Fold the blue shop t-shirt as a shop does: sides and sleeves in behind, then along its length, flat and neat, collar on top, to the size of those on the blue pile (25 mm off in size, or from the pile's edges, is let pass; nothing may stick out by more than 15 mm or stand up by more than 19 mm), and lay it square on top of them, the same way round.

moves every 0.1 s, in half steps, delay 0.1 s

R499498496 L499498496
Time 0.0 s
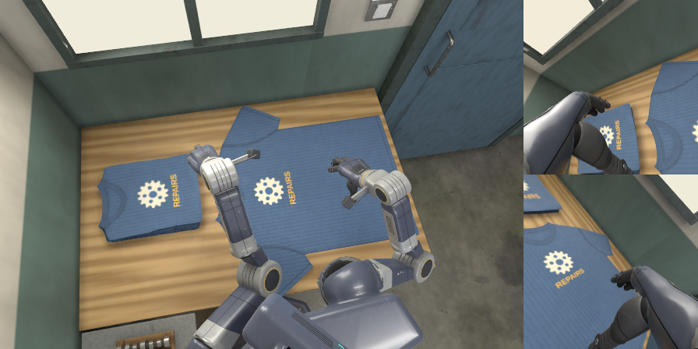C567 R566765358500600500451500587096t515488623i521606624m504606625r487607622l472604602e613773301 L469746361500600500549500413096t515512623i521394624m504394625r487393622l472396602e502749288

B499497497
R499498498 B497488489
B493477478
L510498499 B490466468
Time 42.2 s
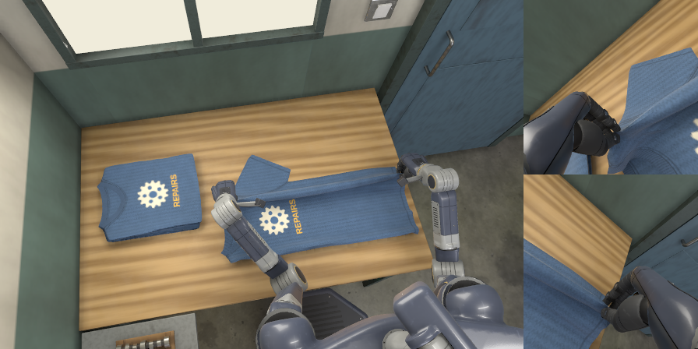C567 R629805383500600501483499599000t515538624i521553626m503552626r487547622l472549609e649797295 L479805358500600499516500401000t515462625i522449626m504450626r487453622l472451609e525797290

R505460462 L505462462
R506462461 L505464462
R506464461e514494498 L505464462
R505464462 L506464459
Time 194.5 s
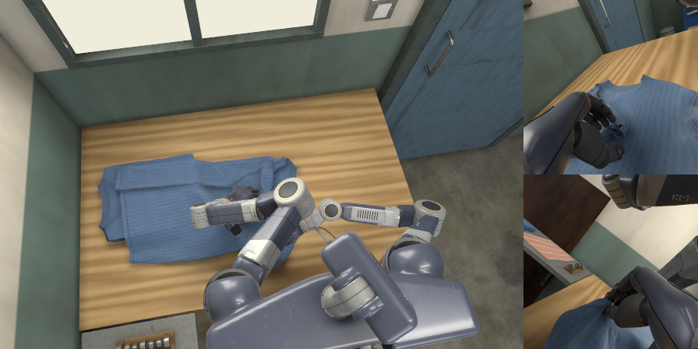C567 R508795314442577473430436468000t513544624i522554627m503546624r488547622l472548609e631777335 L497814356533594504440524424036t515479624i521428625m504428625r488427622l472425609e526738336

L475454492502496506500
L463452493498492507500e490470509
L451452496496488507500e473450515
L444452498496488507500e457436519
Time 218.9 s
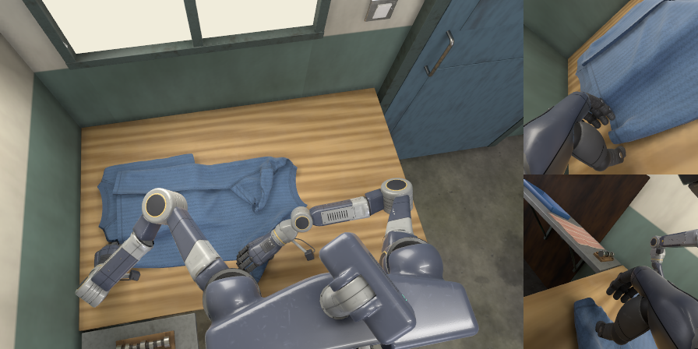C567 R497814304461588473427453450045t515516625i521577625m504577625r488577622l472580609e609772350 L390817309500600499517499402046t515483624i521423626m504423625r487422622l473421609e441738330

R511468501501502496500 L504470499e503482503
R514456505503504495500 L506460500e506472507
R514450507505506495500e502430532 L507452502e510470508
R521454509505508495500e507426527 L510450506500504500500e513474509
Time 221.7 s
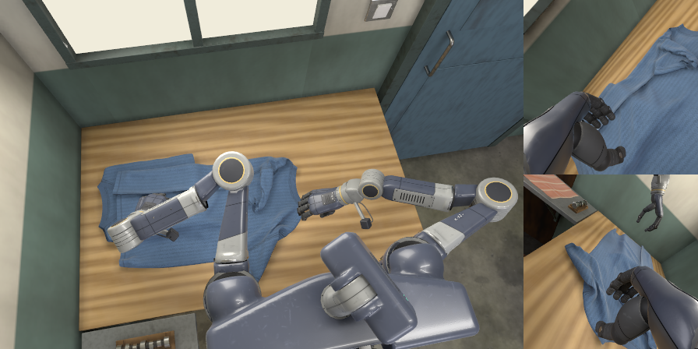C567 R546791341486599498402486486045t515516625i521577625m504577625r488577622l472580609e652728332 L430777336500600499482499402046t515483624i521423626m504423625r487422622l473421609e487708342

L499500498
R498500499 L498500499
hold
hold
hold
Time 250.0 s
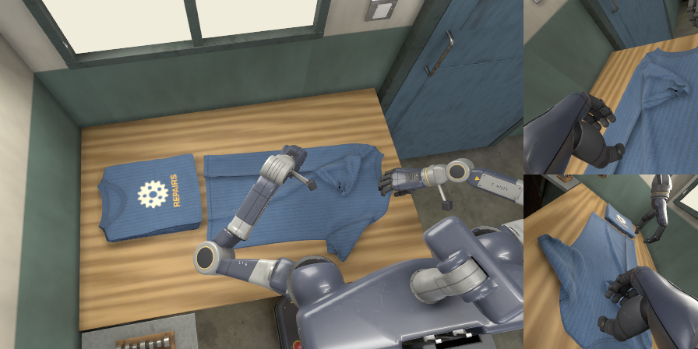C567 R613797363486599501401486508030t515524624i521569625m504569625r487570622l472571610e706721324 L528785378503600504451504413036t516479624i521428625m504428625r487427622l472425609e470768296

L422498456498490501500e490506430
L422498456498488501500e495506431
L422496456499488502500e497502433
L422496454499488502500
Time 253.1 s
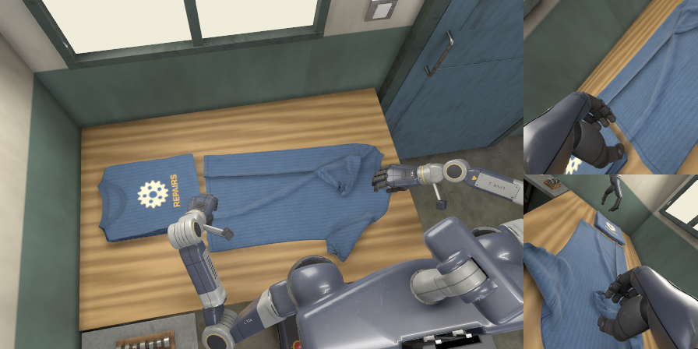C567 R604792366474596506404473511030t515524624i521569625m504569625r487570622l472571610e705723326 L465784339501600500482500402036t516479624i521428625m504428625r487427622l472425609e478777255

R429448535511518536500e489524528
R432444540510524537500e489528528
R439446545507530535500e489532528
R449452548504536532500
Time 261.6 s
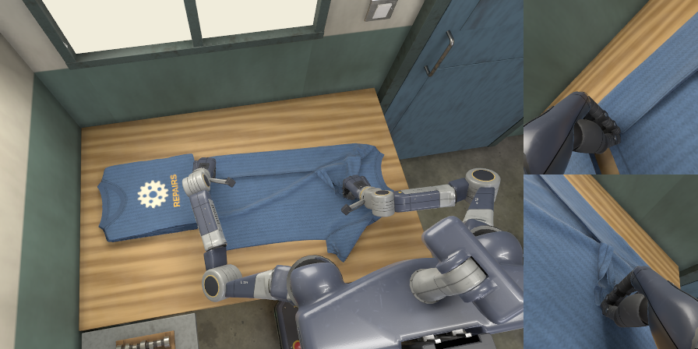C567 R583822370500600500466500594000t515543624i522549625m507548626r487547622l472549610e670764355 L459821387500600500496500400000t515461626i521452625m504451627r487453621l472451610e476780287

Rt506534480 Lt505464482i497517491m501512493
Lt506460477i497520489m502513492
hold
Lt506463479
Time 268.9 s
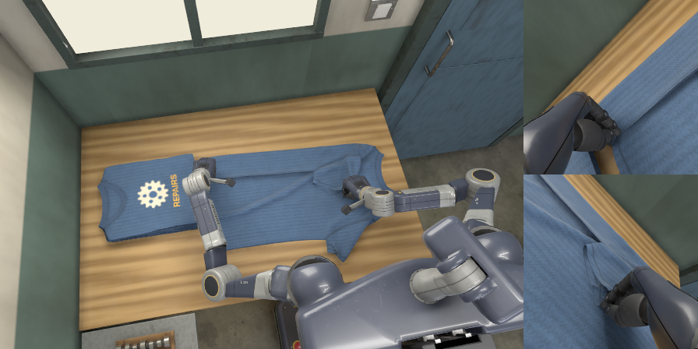C567 R583822370500600500466500594000t513546623i522549625m503547625r487547622l472549610e670764355 L459821387500600500496500400000t512450622i521455624m502452626r487453621l472451610e476780287

R504488499e502490506 L501490496
R506486500e502488506 L502488493
R506484500e503490503 L502488493
R506482498 L500488492
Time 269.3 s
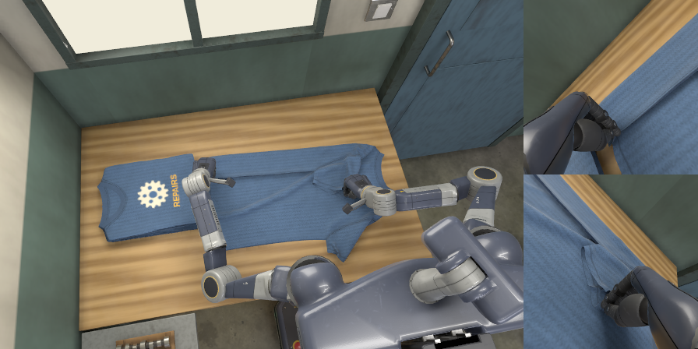C567 R583819370500600500466500594000t513546623i522549625m503547625r487547622l472549610e671763356 L459820386500600500496500400000t512450622i521455624m502452626r487453621l472451610e476780286

R504482499 L500488494i497518490
R504484499t502497501i499501500m501503500r500504500l500504500 L502488493
R504488499t501496501i500502501m500504500 L503492495
R504492499t501498500l500503500 L503494495t503507503i500495502m502498500r500496500l500496500
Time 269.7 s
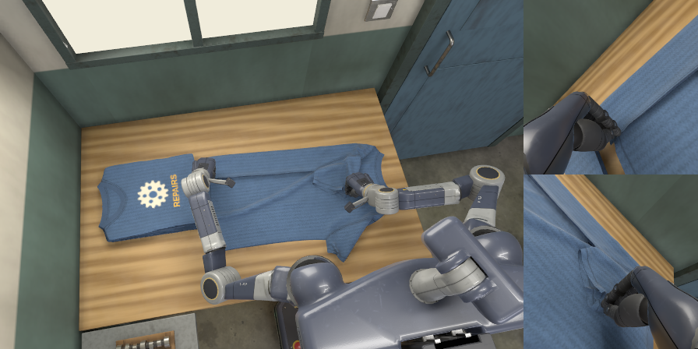C567 R584816370500600500466500594000t514543624i521551626m504549626r487549622l472551609e672761356 L459817385500600500496500400000t512450622i521455624m502452626r487453621l472451610e476780285

Rt500505498i500497499m500500499
Rt500504499i500498499m500499500 Lm502499499
Rt501504499i500498499m500499500 Lt503503501i499500500
Ri500498499 Lt502501500i500501500
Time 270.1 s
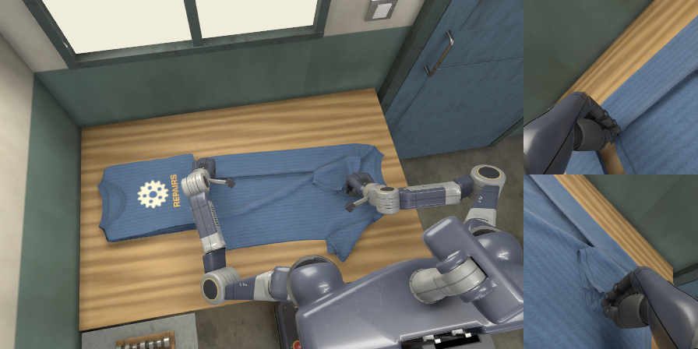C567 R584815370500600500466500594000t514543624i522551626m504551626r487551622l472553609e672761356 L459817385500600500496500400000t513452623i522450626m504449626r487449621l472447609e476780285

Lt502501499i500502499m500501499
Lt501503500i500501500
Rm501498499 Lt501504500i500499500
Lt501503500i500499500
Lt501502500i501499500m499500500
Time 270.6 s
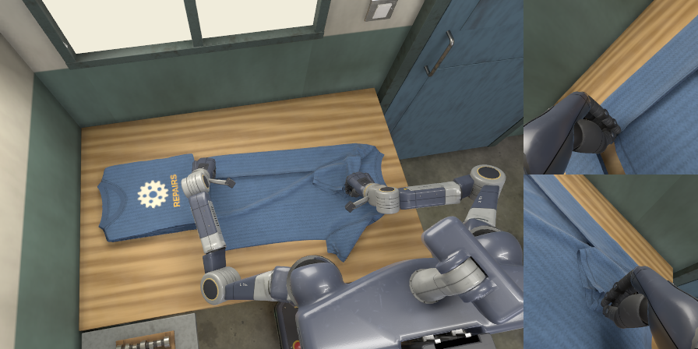C567 R584815370500600500466500594000t514543624i522552626m504551626r487551622l472553609e672761356 L459817385500600500496500400000t513452622i522451625m503449626r487449621l472447610e476780285

hold
Lt500502500i501499501
hold
hold
hold
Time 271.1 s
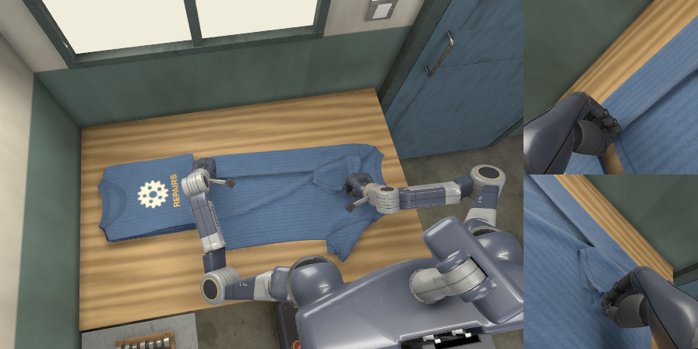C567 R584815370500600500466500594000t514543624i522552626m504550626r487551622l472553609e672761356 L459817385500600500496500400000t513453621i523449626m502449626r487449621l472447610e476780285

hold
hold
Ri499497499
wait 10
R498502501i500498499 L500500500i501499500
R494506500t500501499i500499500m500500499r500501500l500501500 L501502502t500504501i500497501m500498501r500499500l500499500
R490510501t500497499i500503500m500503499r500504500l500504500 L503502505501498502500t500508502i501494502m500495501r500496500l500496500
R488512503t500494500i500506500m500505500r500506500l500505500 L503504505t500511502i501491502m500493501r500495500l500495500
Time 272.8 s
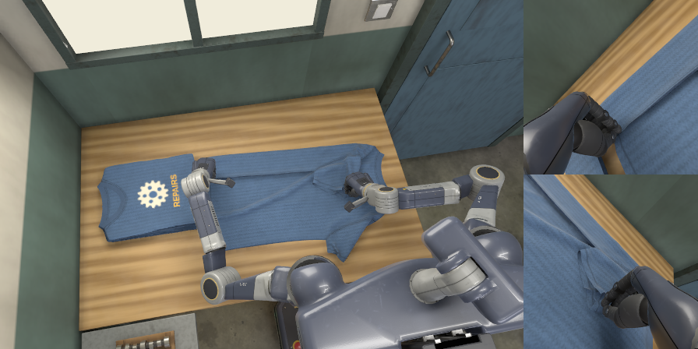C567 R583816370500600500466500594000t514543624i522552626m504550625r487551622l472553609e671761357 L459817385500600500496500400000t513454621i523450625m502449626r487449621l472447609e476780285

R488510503502502499500m500505500l500505500 L503504505i500493501m500495500r500495500l500495500
R492506500i500503500 L501502504t501504501i500495500m501498499
R496504501 Li500496500
Li499496500
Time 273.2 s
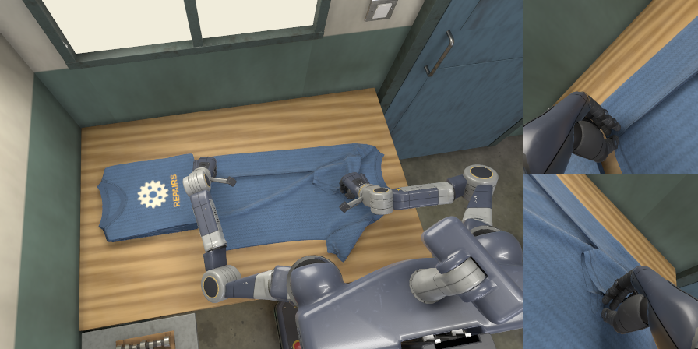C567 R581818371500600500466500594004t514537624i522557626m504556625r487557622l472559609e668763358 L459819387500600500497500400005t513464623i523446627m503443626r487443621l472441609e476780287

Rt501500501i499499500 Li499496500
Lt501499501i499496500
L501500498i500496500
R501500498t500501500 L501502498t501498501i500497500m501501500
R501502498 L501502498t501499500i500496499
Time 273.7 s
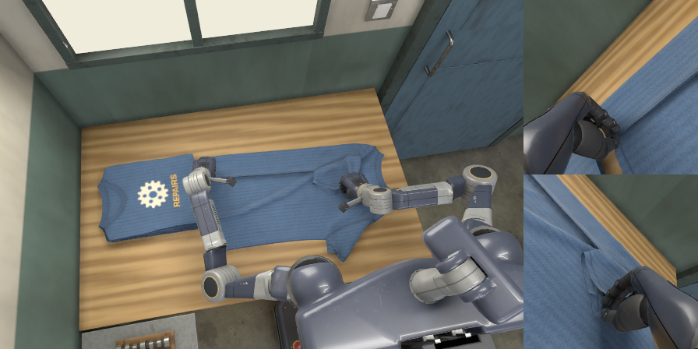C567 R580818371500600501466500594004t515537625i521556626m504556625r487557622l472559609e668763358 L459819387500600500497500400004t514464624i521447626m503443626r487443621l472441609e476780286

L502502499
R502502499 L502504499i500497499
R502504499 Li500499500
R501504498 L501502498
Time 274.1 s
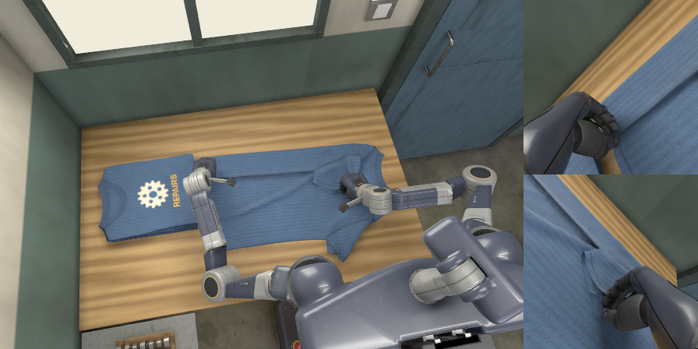C567 R580819371500600501466500594004t515537625i521556626m504556625r487557622l472559609e668764357 L459820387500600500497500400004t515463624i521443626m504444626r487443621l472441609e476781287

R501502498 L501502498
R501502498 L501502498
R501504498 L501502498
R502504499 L502502499
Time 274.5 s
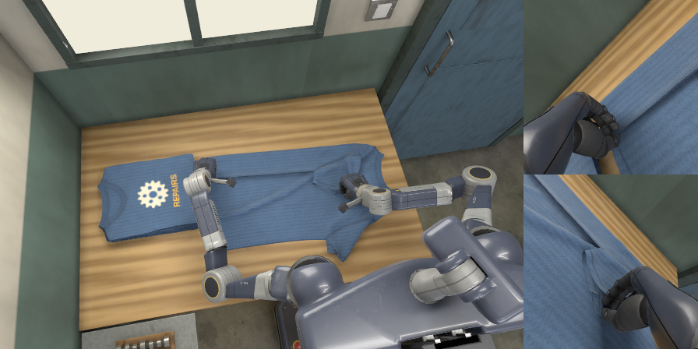C567 R580820371500600501466500594004t515537625i521556626m504556625r487557622l472559609e668764357 L459821386500600500497500400004t515463624i521444626m504444626r487443621l472441609e477781286

R502502499 L502502499
R502502499
L501502498
L501502498
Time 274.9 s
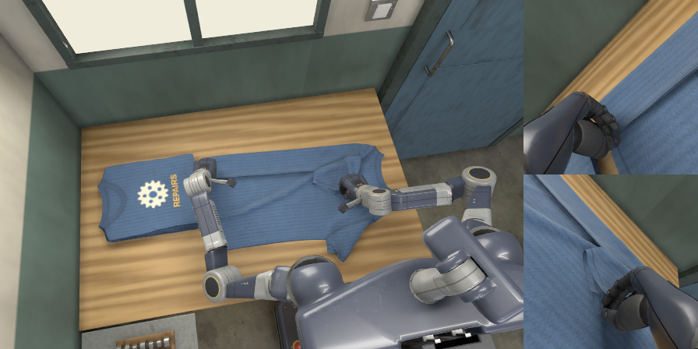C567 R580821371500600501466500594004t515537625i521556626m504556625r487557622l472559609e668764357 L460821387500600500497500400004t515463624i521444626m504444626r487443621l472441609e477781286

R501500498 L501502498
R501502498 L502502499
L502502499
hold
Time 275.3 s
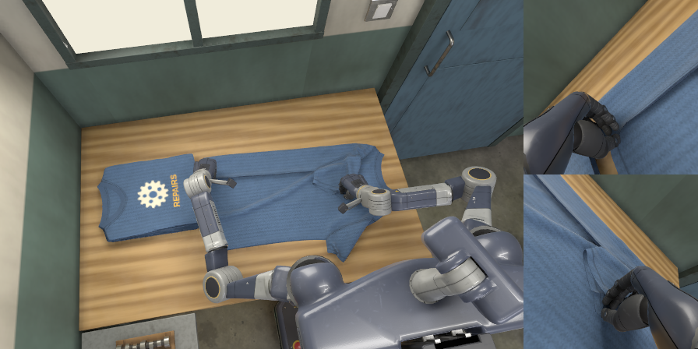C567 R580821371500600501466500594004t515537625i521556626m504556625r487557622l472559609e668765357 L459822386500600500497500400004t515463624i521444626m504444626r487443621l472441609e477781286

L501500498
Li500500499
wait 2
R503500497500498500500 Lm499499499
R507502496
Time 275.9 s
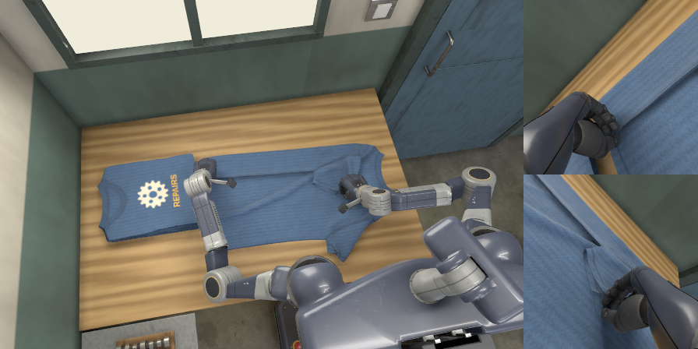C567 R581821371500600500466500594004t515537625i521556626m504556625r487557622l472559609e668765357 L459822386500600501497500400004t515463624i521444625m504444625r487443621l472441609e477782286

R511502495
R513502495498500501500 Lt500499500i500498501r500503500l500503500
R513502493 Lt501494498i500501499m501501500r500505500l500505500
R514500492 Lt501489497i500504499m501502500
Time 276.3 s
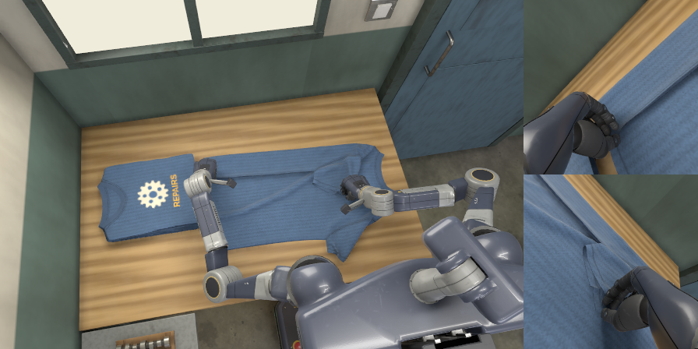C567 R583822370500600500466500594004t515537625i521556626m504556625r487557622l472559609e670764356 L460822386500600500497500400004t515462624i521443625m503443624r487444621l472442610e477782286

R514498492 Lt501488496i499506498m501503499
R514500492 Lt501491496
R516500492 Lt501495498
R516500492 Lt501498499i500502499
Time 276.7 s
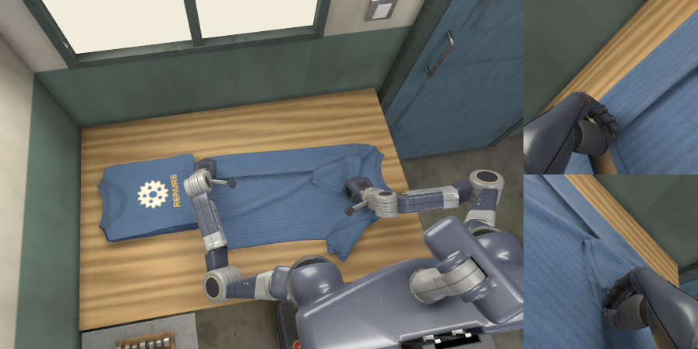C567 R586822369500600500466500594004t515537625i521556626m504556625r487557622l472559609e673764354 L460822386500600500497500400000t515454621i520446624m505446624r487448621l472446609e477782286

R514500492 Lt501499500
R514500492 Lt501499500m500500501
R514498492 Lt501499500i500502500
R513498493
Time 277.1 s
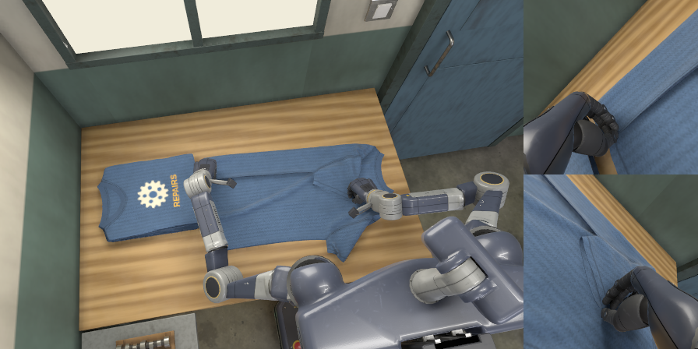C567 R589822367500600500466500594004t515537625i521556626m504556625r487557622l472559609e677764352 L460822386500600500497500400000t515456622i521445624m505446624r487448621l472446609e477782286

R511500493 Lt501499500l500501500
R507500496i500500499 Lt501501500i500501499r500501500
R505500497e504492501 Lt500502501
Li500499500m500499500
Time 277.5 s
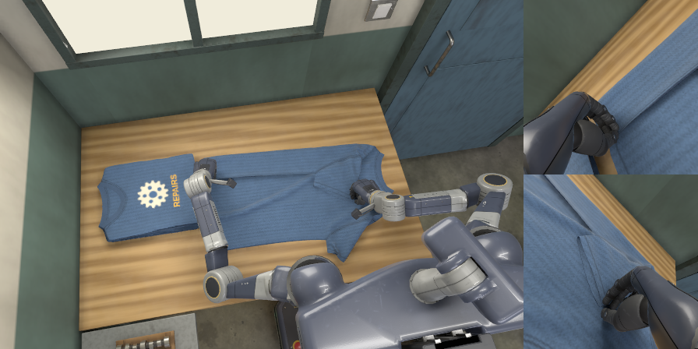C567 R590822366500600500466500594004t515537625i521556625m504556625r487557622l472559609e678764351 L460822386500600500497500400000t515457623i521445624m505446625r487448621l472447609e477782286

Lt500502501
hold
Ri500500501 Lt501502501
hold
Re506526482
Re509550463 Lt500501500i500499501
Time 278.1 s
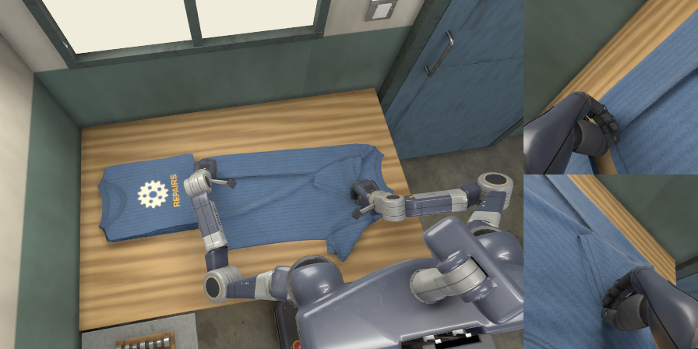C567 R590822366500600500466500594004t515537625i521557626m504556625r487557622l472559609e678763351 L460822386500600500497500400000t515460624i521445624m505445624r487449621l472447609e477781286

Re506560453
Re501558450
Re497556449
Re493554450
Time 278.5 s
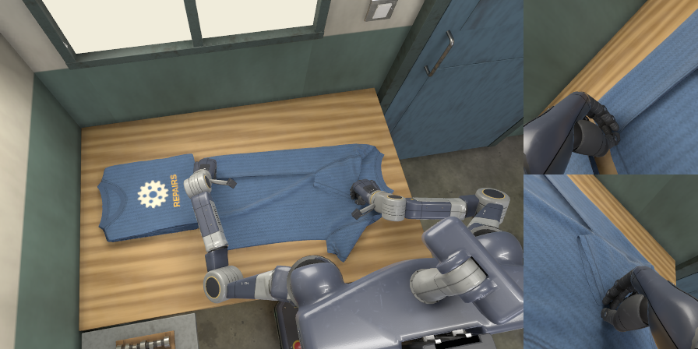C567 R590822366500600499466501594004t515537625i521556626m504556625r487557622l472559609e679775342 L460822386500600500497500400001t515461624i521445625m505445624r487449621l472447609e477781286

R502498499t500493499i500507499m500507500r500507500l500506500e493542458 L502498499t500501500i500498500m499498501r500499501l500499500
R502492499502498499500t500485500i500518499m500513500r500515500l500511500e497518480 L502494499t500507501i500492501m499492502r500491501l499493501
R501484498502496499500t500485500i500519499m500514501l500510500e502500499 L501488498t500515501i500486501m500486501r500482501l500485500
R503472495500494500500i500510500m500510500r500509500l500509500e504492509 L501482498498500501500t500516500i500485500m500487500r501485500l501485500
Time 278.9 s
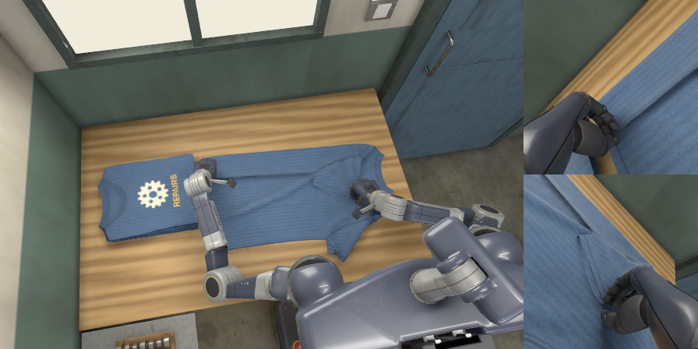C567 R591821366500600500465500594016t515531624i521563625m504562625r487564622l472565610e678783334 L460822386500600500497500400005t515462624i521443625m504443625r487446622l472445610e477781286

R504464493501492502500m500505500l500506500e507486511 L501474496m500490499l501490499
R504462491501488502500i500498501 L501468496m500495500r500493499l500491499
R503464489502482501500 L502464491
R500466485502474501500 L503466487t500501500l500496500
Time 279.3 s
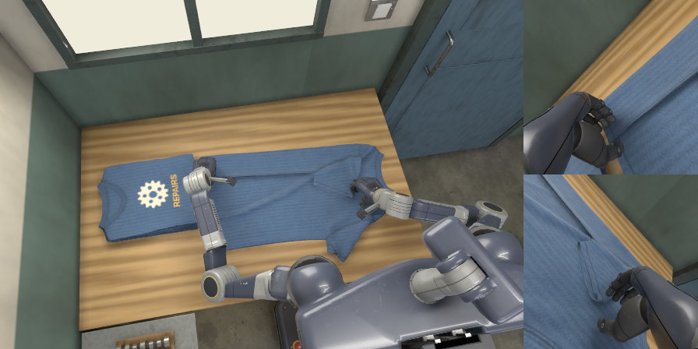C567 R591813365499600500457499590036t515522625i521573625m504572625r487572622l472574610e680779336 L460816386499600500497500400035t515478624i521428625m504428625r488429622l472427609e475779286

R499468482502468501500 L503468481500496500500r500499500
R496472478503466503500 L505470470499494498500
R493476475503466503500 L504472460500494500500
R491478473503466503500 L504474453500494500500
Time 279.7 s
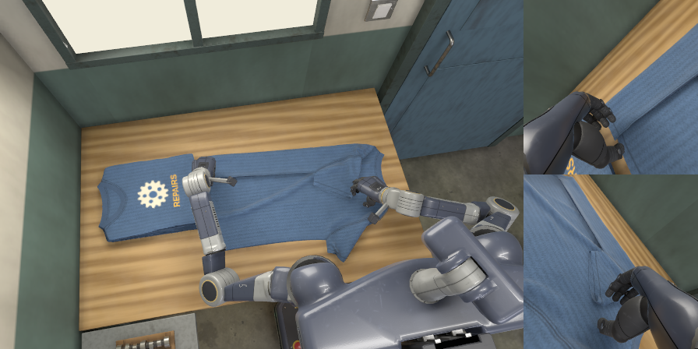C567 R590807361498600502437497578036t515521625i521572626m504572625r487572622l472574610e686773336 L460809381500600500500500400036t515479624i521428625m504428625r488427621l472425609e475780281

R491480473503466503500 L505478449500494500500e505506462
R491484473503468503500 L505484447500492500500e508508459
R491488471501468502500 L505488447499492498500
R491492471501466502500 L505494449499494498500
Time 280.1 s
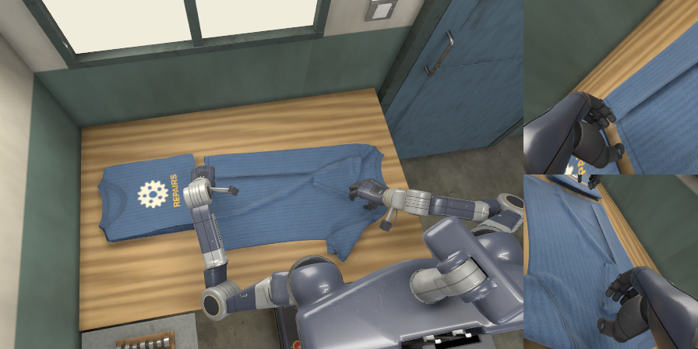C567 R588803356495600504421494561036t515521625i521572626m504572625r487572622l472574610e689768337 L461805371499600500505500400036t515479624i521428625m504428625r488427621l472425609e477781274

R491494473501466504500 L504498453500496500500
R491496473501466504500e513464509 L504498453498496501500
R491496471501466502500 L504498453498494501500
R491496471501466502500 L506500453500494500500
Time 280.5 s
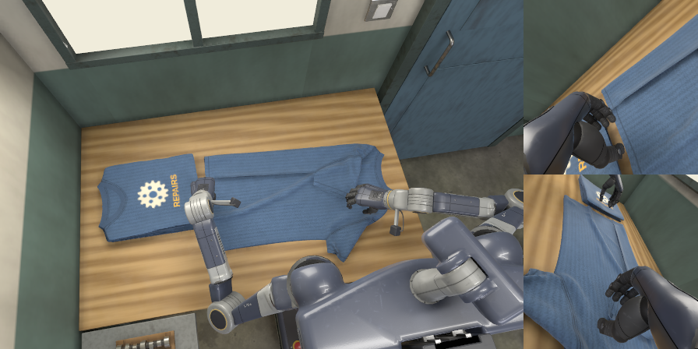C567 R585802349492600503407492536036t515521625i521572626m504572625r487572622l472574610e692759340 L462805359500600500510500400036t515479624i521428625m504428625r488427621l472425609e483786265

R491496471501466502500 L504500453500494500500
R490498470501468502500 L504502451
R489498472501470502500 L504502453500496500500e535522483
R489498474499472502500 L504502460500496500500e540530496
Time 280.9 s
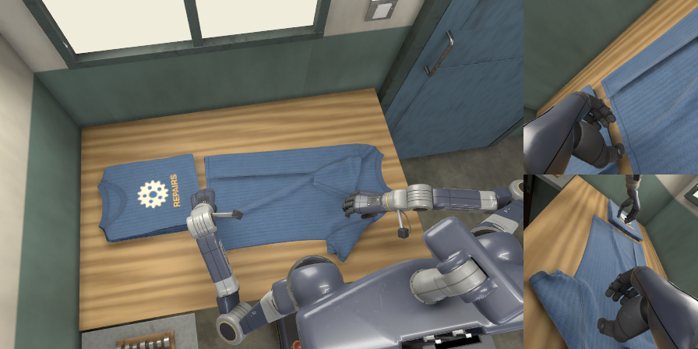C567 R583801344491600501401491514036t515521625i521572626m504572625r487572622l472574610e692755343 L462805350500600500513500401036t515479624i521428625m504428625r488427621l472425609e488789260

R492498477499476502500 L504502466499496498500e538528505
R495500483501482502500 L503502472498496499500e530520505
R496500486501488502500 L501500479e522514505
R497500490500492500500 L502500485e516512506
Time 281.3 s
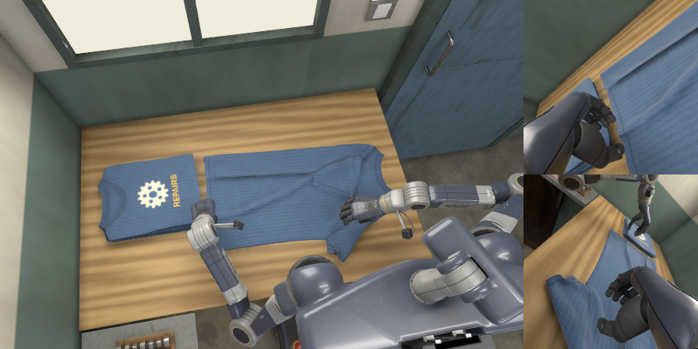C567 R581801339490599500401490496036t515521625i521572626m504572625r487572622l472574610e690752346 L463806343500600500516500401036t515479624i521428625m504428625r488427621l472425609e496795260

R498500492500494500500 L502500491500500500500e512508507
hold
hold
hold
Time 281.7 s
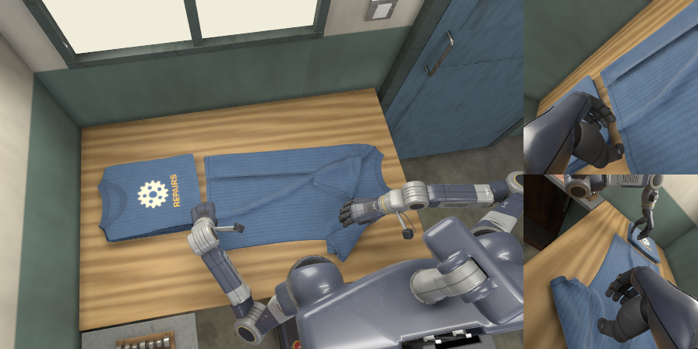C567 R580801338489599499401489491036t515521625i521572626m504572625r487572622l472574610e689751347 L463806341500600499517499401036t515479624i521428625m504428625r488427621l472425609e499797261

B496500500
B485501500
B470501501
B459501502
